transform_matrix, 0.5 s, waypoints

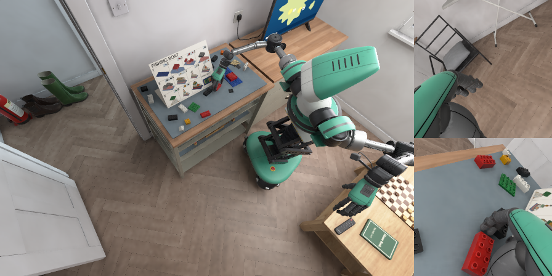R 489 -427 33, 1 0 -100, 79 62 0, 80, tips 15 0 124, 24 94 126, 7 94 125, -10 40 66, -21 39 60. L 245 500 265, 0 1 -100, -77 -64 0, 96, tips 15 12 123, 21 -106 124, 4 -106 125, -13 -107 122, -28 -104 102. Base. Camera 865 476 1054, -16 -44 -88, -96 26 4
right matrix: -0.616 0.787 0.009 0.489 0.787 0.616 -0.003 -0.427 -0.008 0.005 -1.000 0.033; gripper: 0.080; thumb: 0.015 0.000 0.124; index: 0.024 0.094 0.126; middle: 0.007 0.094 0.125; ring: -0.010 0.040 0.066; little: -0.021 0.039 0.060
left matrix: 0.637 -0.771 0.000 0.245 -0.771 -0.637 0.007 0.500 -0.005 -0.004 -1.000 0.265; gripper: 0.096; thumb: 0.015 0.012 0.123; index: 0.021 -0.106 0.124; middle: 0.004 -0.106 0.125; ring: -0.013 -0.107 0.122; little: -0.028 -0.104 0.102
base: 0.000 0.000 0.000

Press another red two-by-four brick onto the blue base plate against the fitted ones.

right matrix: -0.617 0.787 0.009 0.489 0.787 0.617 -0.004 -0.427 -0.008 0.005 -1.000 0.033; gripper: 0.045; thumb: 0.015 0.013 0.124; index: 0.024 0.081 0.125; middle: 0.007 0.081 0.125
